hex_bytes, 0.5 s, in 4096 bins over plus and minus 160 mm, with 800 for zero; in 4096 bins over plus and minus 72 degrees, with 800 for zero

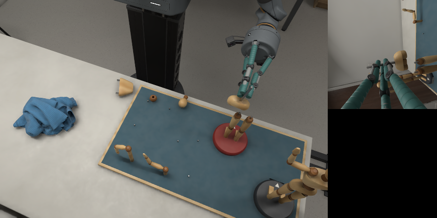R 229 564 372, -39 13 -91, -47 82 32, 12. Base. Camera 891, 1 87 49, 100 -1 0

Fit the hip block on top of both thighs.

6588037988BC84C849FFF800800800
